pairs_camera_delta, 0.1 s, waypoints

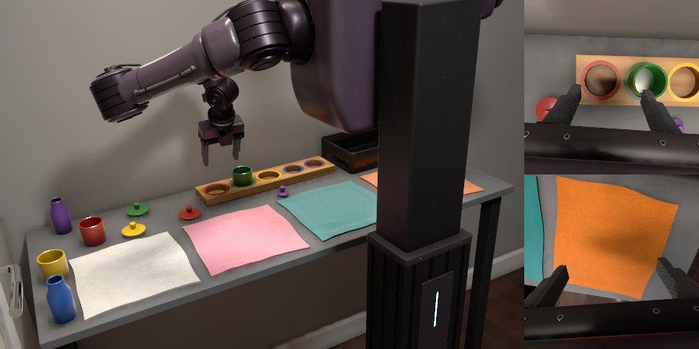R 432 -124 1417, 2 92 39, 77 -26 58, 110. L -112 -45 1405, -7 73 68, 92 -22 32, 74. Base. Camera 646, -7 -91 -41

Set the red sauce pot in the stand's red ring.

R: position x=+0 y=+0 z=+0 rotation rx=+0.1 ry=-0.5 rz=+0.2 | L: position x=-24 y=+0 z=-9 rotation rx=+0.0 ry=-1.4 rz=-0.6 | base forward=+0 left=+0 turn_left=+0.0
